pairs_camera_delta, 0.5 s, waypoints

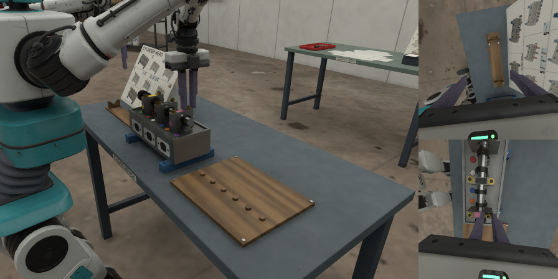R -67 -111 989, -1 90 43, 84 -22 50, 22. L -412 -293 1276, -1 90 43, 80 -25 54, 128. Base. Camera 504, 1 -90 -43

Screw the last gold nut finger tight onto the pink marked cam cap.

R: position x=+1 y=-42 z=-32 rotation rx=+0.1 ry=-2.7 rz=-1.3 | L: position x=+0 y=+0 z=+0 rotation rx=-0.1 ry=+0.0 rz=+0.0 | base forward=+0 left=+0 turn_left=+0.0
